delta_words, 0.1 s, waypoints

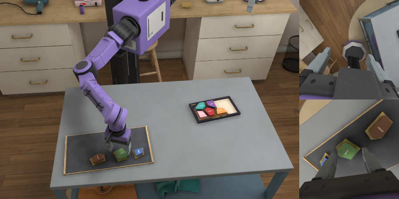R -125 1030 719, 0 100 0, -97 0 25, 65. L 524 738 1397, 0 100 0, -51 0 -86, 94. Base. Camera 1078, 0 71 70, 100 0 0

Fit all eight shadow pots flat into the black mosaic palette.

R down 14 near 2 tipaway 0 L right 1 tipaway 0 B500500500
